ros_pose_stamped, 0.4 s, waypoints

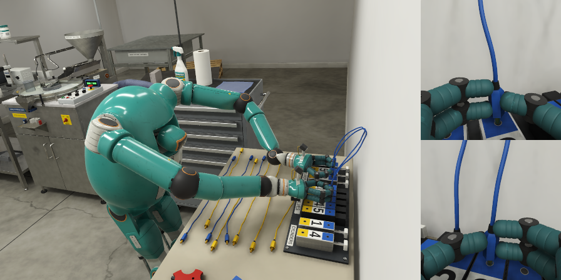R 744 -17 82, 97 24 -8, 25 -96 11, 5, tips 0 -12 130, 12 10 131, -12 11 131. L 741 123 82, 97 -22 -1, -22 -97 -12, 5, tips 0 17 130, 12 -6 132, -12 -5 132. Base. Camera 761 -992 737, -37 82 -43, 92 37 -10
right_pose: {position: {x: 0.7437, y: -0.0166, z: 0.0821}, orientation: {x: -0.725, y: -0.131, z: -0.675, w: 0.047}}
right_gripper: {position: 0.0050}
right_thumb: {thumb_x: 0.0000, thumb_y: -0.0115, thumb_z: 0.1297}
right_index: {index_x: 0.0115, index_y: 0.0101, index_z: 0.1307}
right_middle: {middle_x: -0.0115, middle_y: 0.0112, middle_z: 0.1309}
left_pose: {position: {x: 0.7411, y: 0.1232, z: 0.0819}, orientation: {x: 0.698, y: -0.122, z: 0.704, w: 0.036}}
left_gripper: {position: 0.0049}
left_thumb: {thumb_x: 0.0000, thumb_y: 0.0166, thumb_z: 0.1298}
left_index: {index_x: 0.0115, index_y: -0.0057, index_z: 0.1325}
left_middle: {middle_x: -0.0115, middle_y: -0.0051, middle_z: 0.1322}
base: {forward: 0.0000, left: 0.0000, turn_left: 0.000}

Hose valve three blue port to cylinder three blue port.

right_pose: {position: {x: 0.7459, y: -0.0162, z: 0.0747}, orientation: {x: -0.725, y: -0.130, z: -0.675, w: 0.047}}
right_gripper: {position: 0.0000}
right_thumb: {thumb_x: 0.0000, thumb_y: 0.0046, thumb_z: 0.1183}
right_index: {index_x: 0.0115, index_y: -0.0028, index_z: 0.1233}
right_middle: {middle_x: -0.0115, middle_y: -0.0038, middle_z: 0.1227}
left_pose: {position: {x: 0.7432, y: 0.1228, z: 0.0747}, orientation: {x: 0.699, y: -0.122, z: 0.704, w: 0.036}}
left_gripper: {position: 0.0000}
left_thumb: {thumb_x: 0.0000, thumb_y: -0.0074, thumb_z: 0.1125}
left_index: {index_x: 0.0115, index_y: 0.0151, index_z: 0.1162}
left_middle: {middle_x: -0.0115, middle_y: 0.0167, middle_z: 0.1159}
base: {forward: 0.0000, left: 0.0002, turn_left: 0.000}
